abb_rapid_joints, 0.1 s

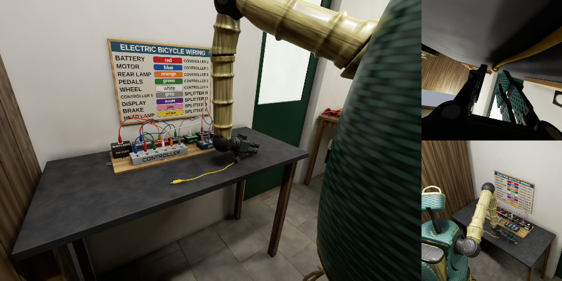R joints 118 -2 -3 119 -77 -65 0, 529 -445 35, -20 -91 -36, 98 -21 0, 30. Torso joints 660. Base. Camera 194 378 408, 54 -75 -37, -80 -59 3
MoveAbsJ [117.8,-2.5,-3.2,119.1,-77.4,-64.9,0.2], vmax, fine, tool0;
g_MoveTo 29.7;
Set_torso [659.6];
Set_base [0.0,0.0,0.0];

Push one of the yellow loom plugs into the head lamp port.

MoveAbsJ [117.2,-2.5,-3.3,118.7,-77.5,-64.7,0.4], vmax, fine, tool0;
g_MoveTo 18.7;
